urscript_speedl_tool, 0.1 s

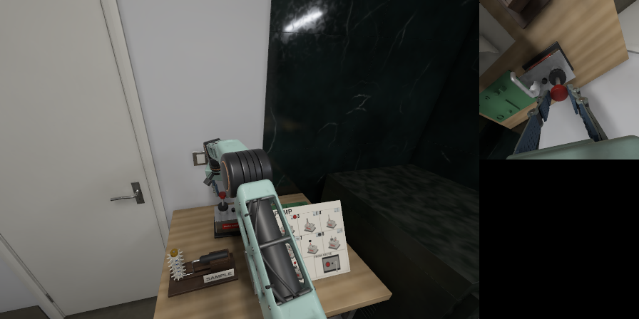R -86 523 722, 5 96 28, -99 1 17, 41. Base. Camera 755, 0 43 90, 100 0 0

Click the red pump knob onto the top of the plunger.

speedl(in_tool([0.000, 0.000, 0.000, 0.00, 0.00, 0.00]), a=5)
rq_move(151)
set_base([0.000, 0.000, 0.00])
